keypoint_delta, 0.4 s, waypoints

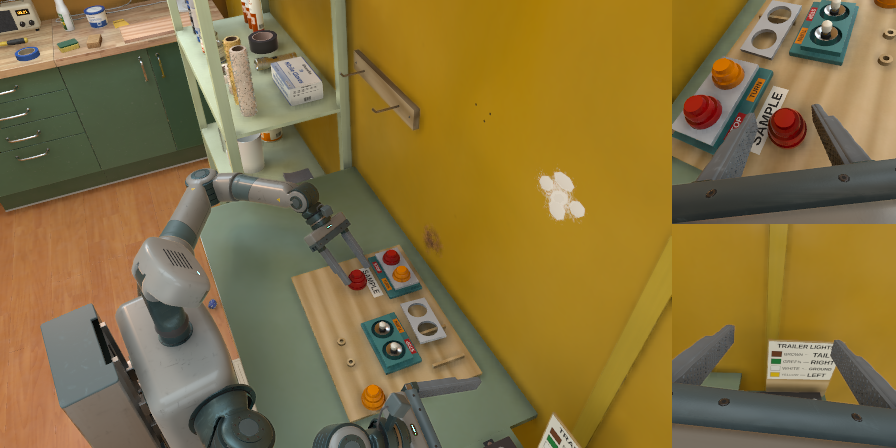R 204 834 425, 91 29 29, 29 5 -96, 128. L -4 1157 1048, 54 68 -50, -68 0 -74, 72. Base. Camera 2064, -4 68 73, 100 5 0

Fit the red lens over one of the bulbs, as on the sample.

R500500500500500500500500500 L501514498500499500500499500 B500500500
